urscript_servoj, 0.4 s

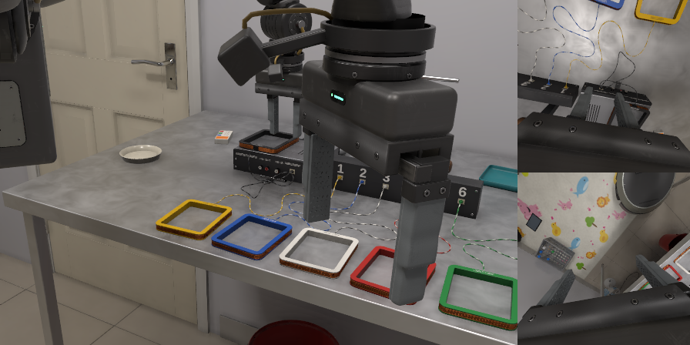R joints -2 117 4 128 -73 23 132, 339 -484 259, -1 0 -100, -1 100 0, 110. L joints 107 13 -117 91 -69 13 -153, 572 152 134, 4 3 -100, -64 77 0, 40. Torso joints 798. Base. Camera 148 -772 444, 34 86 -37, 93 -37 1
servoj([-0.0313, 2.0445, 0.0721, 2.2315, -1.2782, 0.4015, 2.3043]) # right
rq_move(0) # right
servoj([1.8665, 0.2252, -2.0356, 1.5961, -1.1992, 0.2203, -2.6661]) # left
rq_move(163) # left
set_torso([0.798])
set_base([0.000, 0.000, 0.0000])

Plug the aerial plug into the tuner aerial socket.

servoj([-0.0289, 2.0429, 0.0705, 2.2335, -1.2789, 0.4007, 2.3047]) # right
servoj([1.8849, 0.2196, -2.0406, 1.6035, -1.1969, 0.2394, -2.6558]) # left
set_base([0.000, 0.000, -0.0002])
